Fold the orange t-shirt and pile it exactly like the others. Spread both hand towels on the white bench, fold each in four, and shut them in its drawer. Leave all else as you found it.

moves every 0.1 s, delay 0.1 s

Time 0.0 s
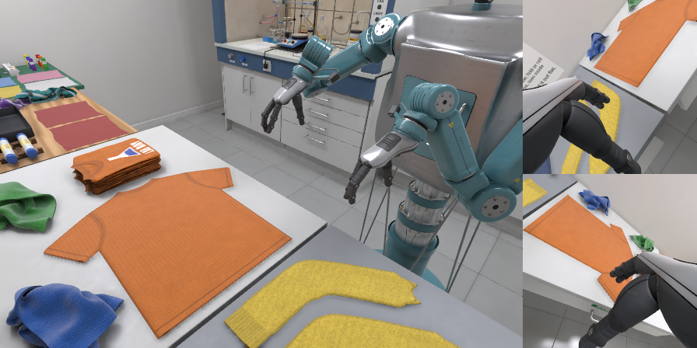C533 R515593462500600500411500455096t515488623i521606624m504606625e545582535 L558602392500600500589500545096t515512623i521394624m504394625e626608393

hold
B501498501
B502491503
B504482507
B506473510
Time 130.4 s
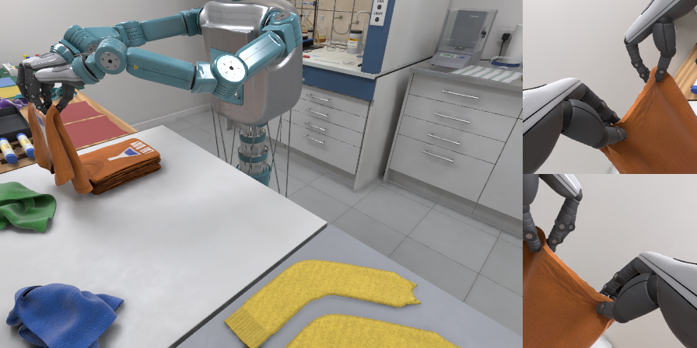C533 R340569457476587457453451426002t514534625i522552626m504551627e372545568 L364569435453588496586547520003t518467625i521449626m504449626e473558463

R509502510e493504514 L509502510499500501500
R512503513498500502500e491504516 L512503512498500502500
R512503512498500502500 L512504512498500502500
R512505512498500502500 L512505511498500502500e517512494
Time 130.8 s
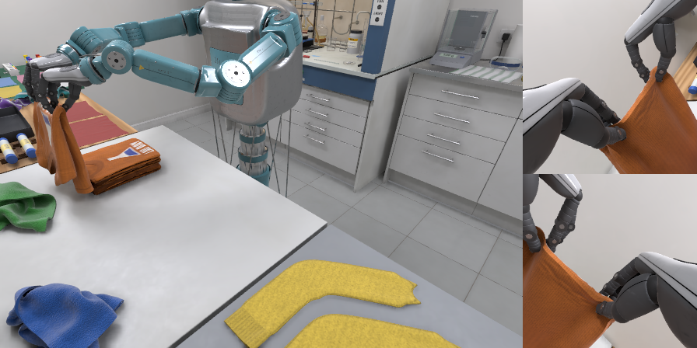C533 R343570460475586456454449427002t514534625i522552626m504551627e370546572 L367570439451587494585549519003t518467625i521449626m504449626e477562461

R511505512 L512505512
R512505513498500501500 L512505513498501502500
R512504513498500502500 L512505513
R512506513498500502500 L513506512498500502500
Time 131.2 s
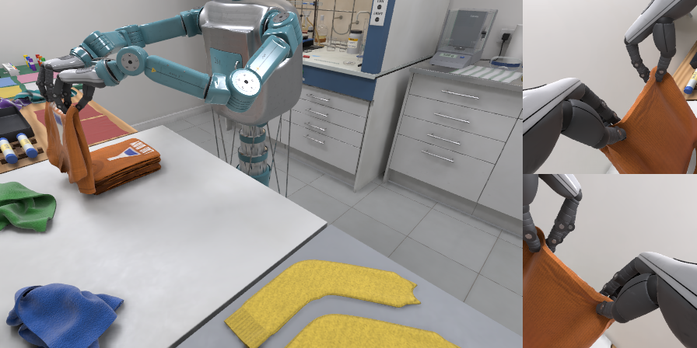C533 R348572465473584454455446429002t514534625i522552626m504551627e367550578 L372572444449586492584551518003t518467625i521449626m504449626e484567460

R512507513498500502500 L513506513498500502500
R513508513498500502500 L513508513498500502500
R513508513498500502500 L513508513498500502500
R513508514 L514509513498500501500
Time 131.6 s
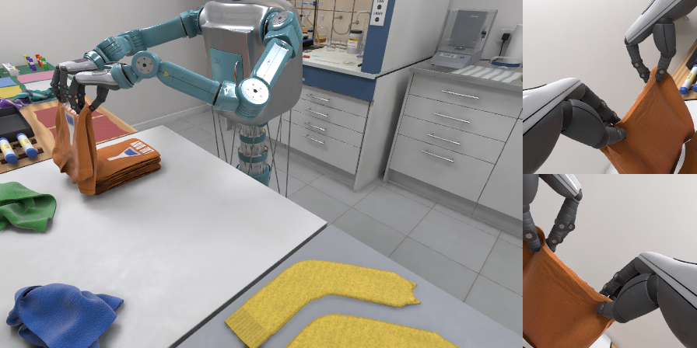C533 R354575470470582451457443430002t514534625i522552626m504551627e366555584 L377575449447584490582554517003t518467625i521449626m504449626e490573460

R513510514499500501500 L514510514498500501500
R514511514498500502500e499509512 L514511514498500502500
R514512514498500502500 L514512514
R514513514498500502500 L514513514498500502500
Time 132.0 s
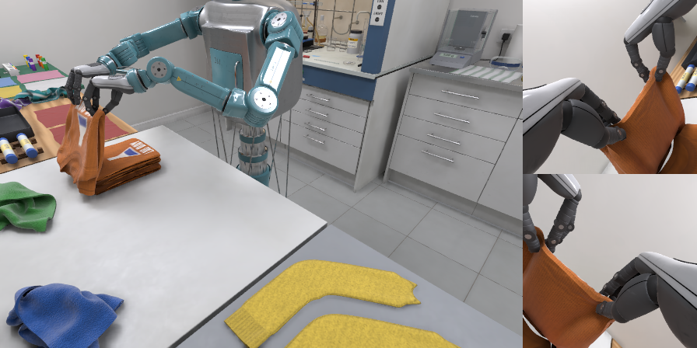C533 R359579476468580449458440432002t514534625i522552626m504551627e366559589 L383579455444582487581557515003t518467625i521449626m504449626e497579461

R513514514 L513514514
R513515514499500502500 L513514514498500502500
R513515514498500502500 L513515513
R513516513498500502500 L513516513498500501500
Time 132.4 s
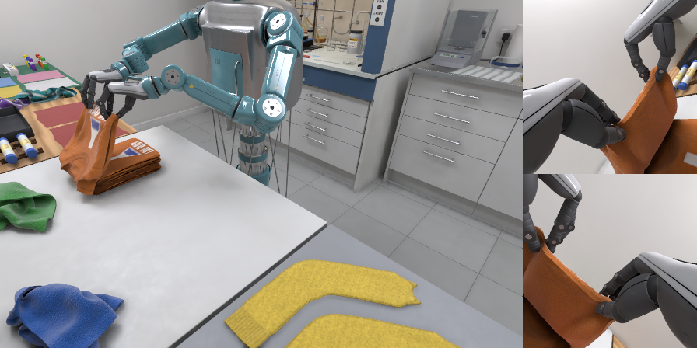C533 R365584482466578447460437433002t514534625i522552626m504551627e366565593 L388584460442580485579560514003t518467625i521449626m504449626e503586465

R512515513498500502500 L513516512498501502500
R512516512e503509509 L512516512
R511516512499500501500 L511516512499500501500
R510516511 L511516511
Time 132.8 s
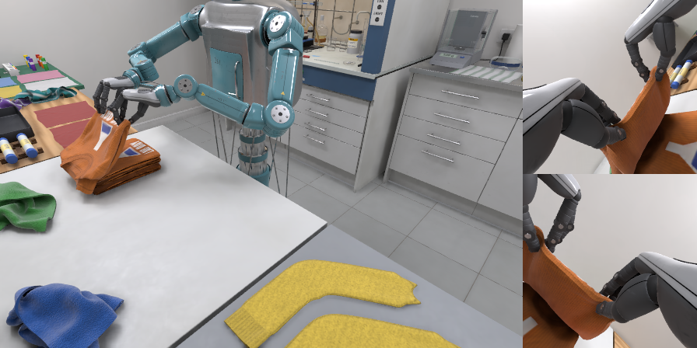C533 R370591487464575445462434435002t514534625i522552626m504551627e368570598 L394591466440579484578562512003t518467625i521449626m504449626e510591469

R510517511 L510516511499500500500
R510516510499500501500 L510516510
R509516510 L509516510499500501500
R509516509 L509516509
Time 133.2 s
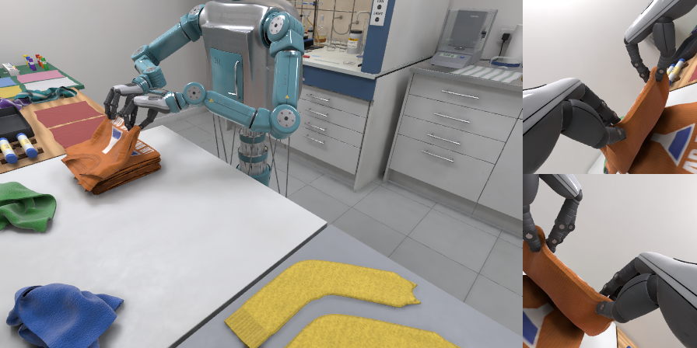C533 R374598492463574444463433436002t514534625i522552626m504551627e370575601 L398598470440578483578562511003t518467625i521449626m504449626e515596473

R508516508 L508516508
R507516507499500501500e505507505 L508516507
R506516507e504507504 L507516507499500501500
R506516507e504507504 L506515506
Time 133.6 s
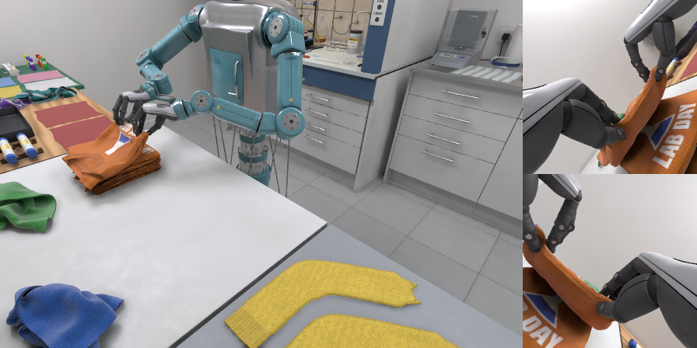C533 R378604495463574443463432436002t514534625i522552626m504551627e373579604 L401605474439577482577563511003t518467625i521449626m504449626e520599478

R506516506 L505515505500500500500
R505514505501501499500 L505515505501500499500
R505515504 L505516505
R504515504 L505516504
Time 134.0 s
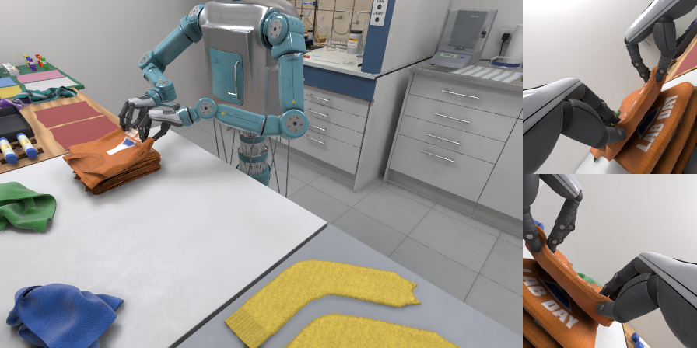C533 R380611498463574444463433436002t514534625i522552626m504551627e374582605 L404611476439577482577563511003t518467625i521449626m504449626e523602482

R503515504 L504514503501500499500
R502509502 L503509502
hold
hold
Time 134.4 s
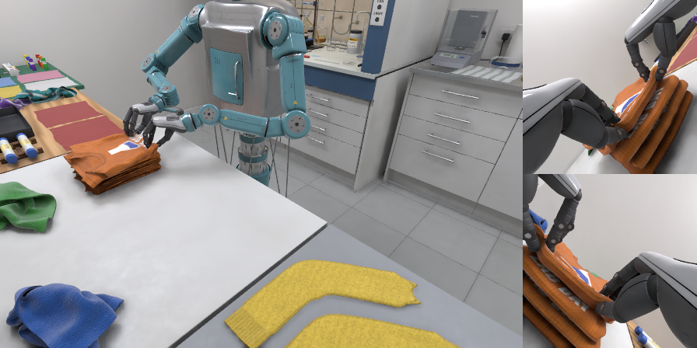C533 R382616499463574444462433436002t514534625i522552626m504551627e376584606 L405616477440578482577562512003t518467625i521449626m504449626e525603485

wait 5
R500501502501499499500 L500501501
R500501503 L501501503
R501501503 L501501504501500499500
R501501503501500499500 L501501504
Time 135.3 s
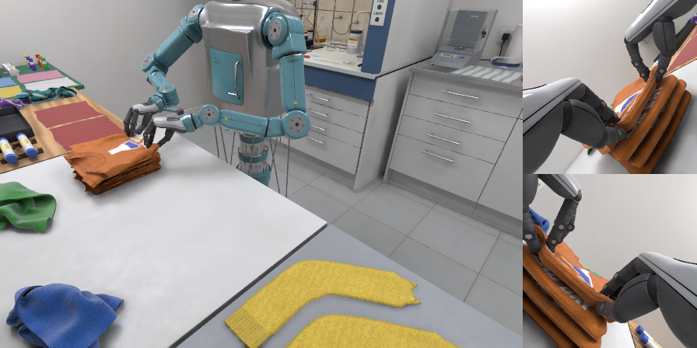C533 R382616499464575444462434435002t514534625i522552626m504551627e376584607 L405617478440578482577562512003t518467625i521449626m504449626e525604486

R500501502
hold
hold
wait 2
R499498500 L500498500
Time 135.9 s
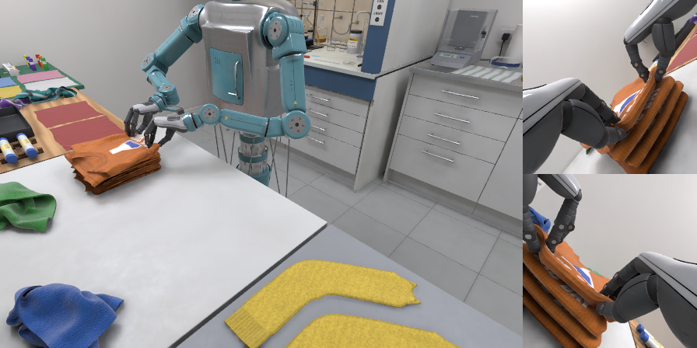C533 R382617500465576445462435435002t514534625i522552626m504551627e376584608 L406617479440579483578562512003t518467625i521449626m504449626e525604486

R499496500t501509497i499498498m500499498 L499496499t498489496i499503498m500498499
R499494499t501494500i500514501m499514500 L499495499t498505499i500486501m500486500
R500494500t501482500i500525500m500524499 L500495500t498517499i500475500m500474500
R501495501t500479500m500521499 L501494501t498520500i500473499m500479500
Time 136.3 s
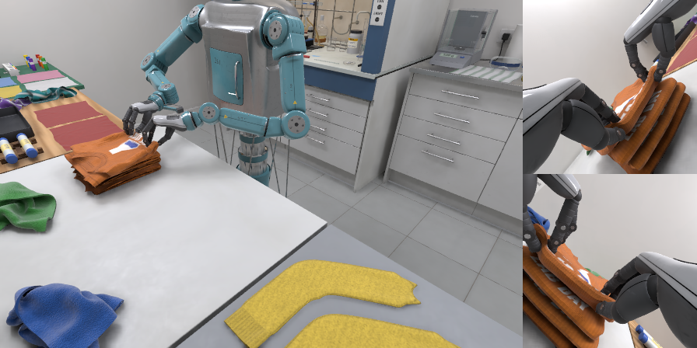C533 R382615500465576445462435435011t515533624i521559626m504558627e376583608 L405616479441579483578562512011t516468624i521443627m504441625e525603485

R502495502i500516499m500516499 L502494501i500481498m500484500
R502495502m500508499 L503495502t500507500i500492499
R503496502t500498500 L503496502t500502500
R503496502e498496500 L503497503
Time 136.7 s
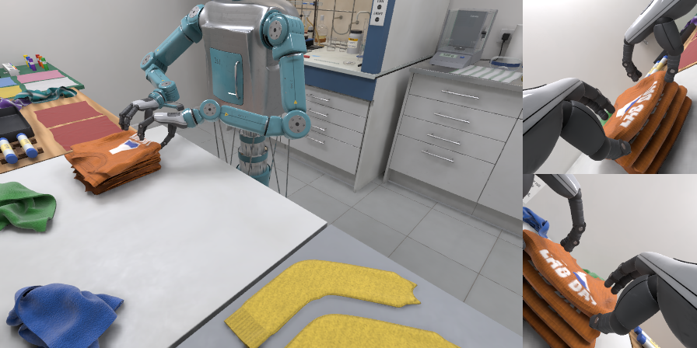C533 R383613501465576445462435435050t515514624i521579626m504578625e375583608 L406613479441579483578562512050t515486625i521420625m504421626e525603485

R503497503 L503497503t500499500
R503497503 L503497503
R503497503i500499500 L503497503
R503497503 L503497503
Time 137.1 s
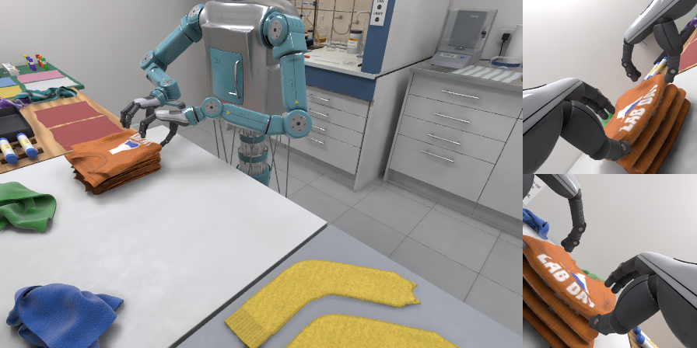C533 R384612502465576445462435435051t515514625i521580625m504579625e375582608 L408612481441579483578562512050t515486625i521420625m504421626e526603485

R503497503 L503497503
R504498504 L504497503
R504498504 L504498504
R504498504 L504498504
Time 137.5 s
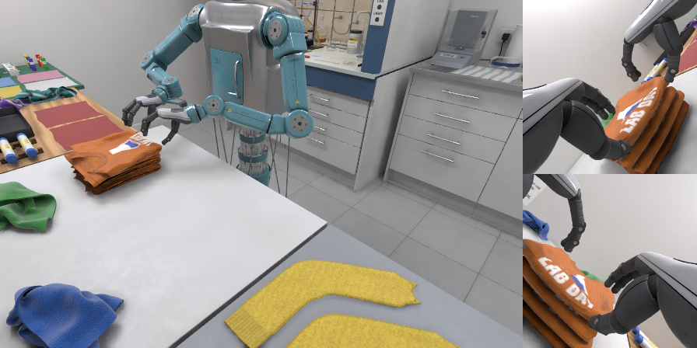C533 R385611503465576445462435435050t515514625i521579625m504579625e375582609 L409611482441579483578562512050t515485625i521420625m504421626e527603486

R504498504 L504498504
R504499504 L504499504
R504499504 L504499504
hold
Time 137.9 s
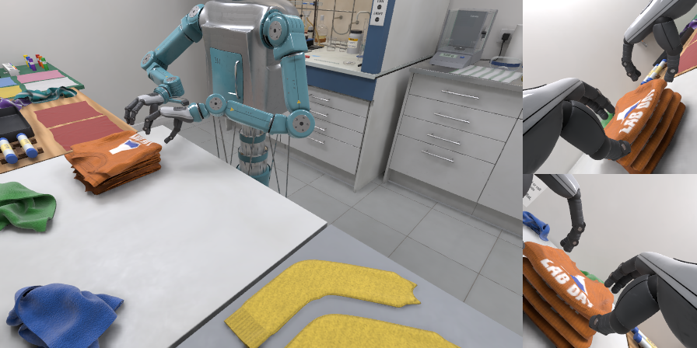C533 R387610505465576445462435435050t515514625i521579625m504579625e375582610 L411610484441579483578562512050t515485625i521420625m504421626e529603487

hold
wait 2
R501500500
R500497501501500500500 L503497497501499499500
R500492503502501498500 L508491491502498497500
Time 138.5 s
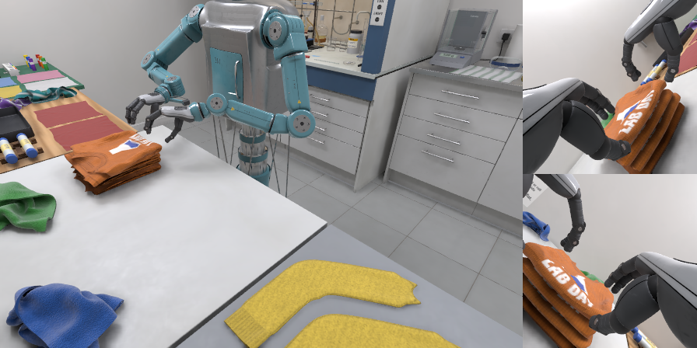C533 R387610505465576445462435435050t515514625i521579625m504579625e375582610 L411610484441579483578562512050t515485625i521420625m504421626e529603487

R499488504504501497500 L511486486502497495500
R499487505505501497500 L512485483503497495500e503487477
R497486505505502496500 L512484482503497495500e503485476
R497486505505502496500 L512484480503497494500e502485478
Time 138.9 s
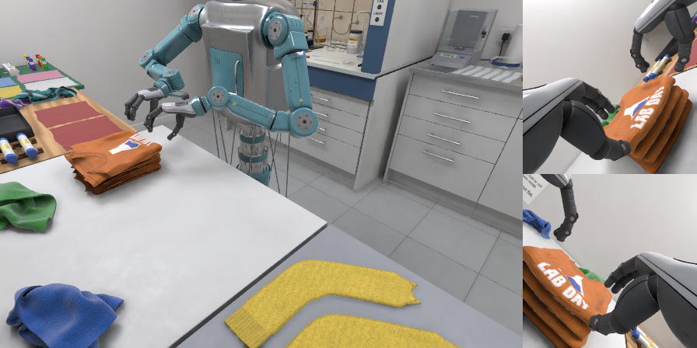C533 R387606507467579449459439432050t515514625i521579625m504579625e373580610 L415605479446582484581557517050t515485625i521420625m504421626e531600481

R496485504505502496500 L511484478504496493500e500484479
R495485504506502495500 L511485477504496493500
R494485504507502495500e491484495 L510487476504496493500
R494485505507502495500e491484495 L509490476504496492500
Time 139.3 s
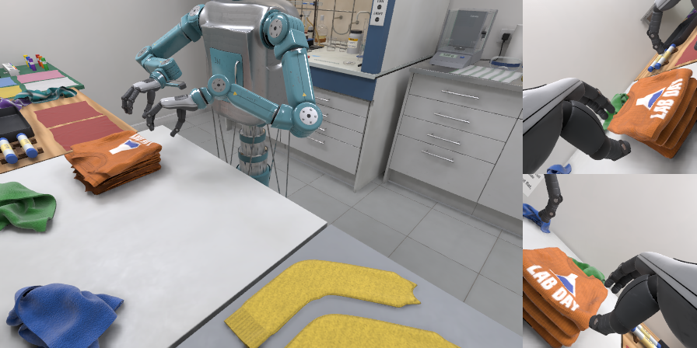C533 R386600509471585457453448429050t515514625i521579625m504579625e370576609 L420599470454588485584548524050t515485625i521420625m504421626e531593472

R492485505507503495500e492485495 L506493474504496492500
R490485504507503494500e493485495 L503494472503496493500
R489486502507503494500e493485495 L501495469503496493500
R487487501507503495500 L498495467503496493500
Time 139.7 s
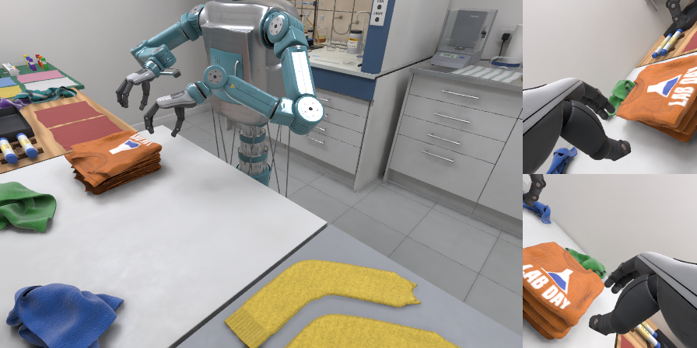C533 R383594512476591467446459426050t515514625i521579625m504579625e367569607 L424596459465593488587537531050t515485625i521420625m504421626e529586465

R486487500507503495500 L494496465503496493500
R484488498507502495500 L491496465503496493500
R484489497506502495500 L489497465503496493500
R484490497506502495500 L487497466502497494500
